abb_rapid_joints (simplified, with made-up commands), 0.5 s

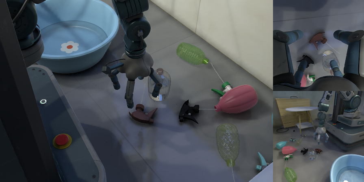R joints 70 31 44 125 -2 10 -56, 77 -458 161, 4 -3 -100, 72 -69 5, 107, tips 0 -63 158, 63 0 158, 0 63 158, -63 0 158. Torso joints 21. Camera -624 -83 966, 62 -33 -72, -47 -88 0
MoveAbsJ [69.6,30.7,44.0,124.8,-2.3,9.9,-56.2], v10, fine, tool0;
g_MoveTo 107.2;
Set_thumb [0.0,-63.4,157.7];
Set_index [62.8,0.0,157.7];
Set_middle [0.0,62.8,157.7];
Set_ring [-62.8,0.0,157.7];
Set_torso [20.8];

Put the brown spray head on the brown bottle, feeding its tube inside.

MoveAbsJ [75.5,20.7,56.7,119.0,-2.8,2.5,-98.0], v150, fine, tool0;
g_MoveTo 107.8;
Set_thumb [0.0,-63.6,157.7];
Set_index [63.2,0.0,157.7];
Set_middle [0.0,63.2,157.7];
Set_ring [-63.2,0.0,157.7];
